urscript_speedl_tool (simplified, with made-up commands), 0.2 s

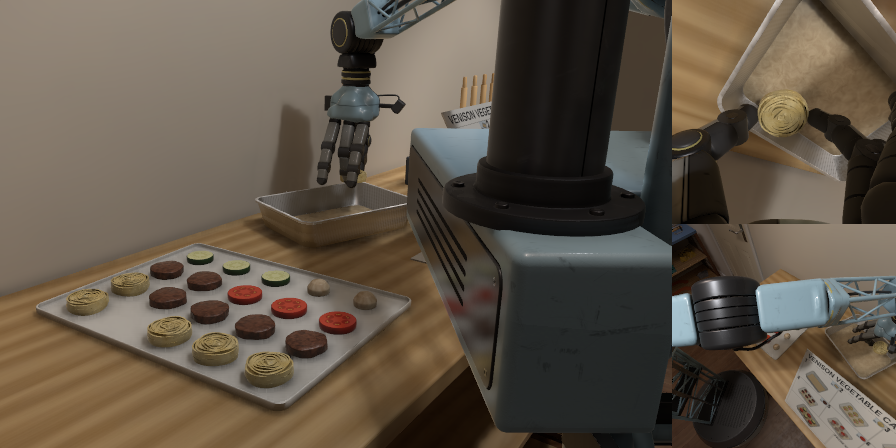R 42 292 1288, 0 100 1, -32 0 -95, 52, tips 0 -40 176, 30 112 167, 0 36 178, -30 112 167. Camera 398, 1 31 95, 100 -2 0

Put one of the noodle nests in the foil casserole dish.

speedl(in_tool([0.009, -0.036, 0.031, 0.00, 0.00, -0.08]), a=5)
rq_move(192)
set_thumb([0.000, 0.000, 0.000])
set_index([0.000, 0.000, 0.000])
set_middle([0.000, 0.000, 0.000])
set_ring([0.000, 0.000, 0.000])
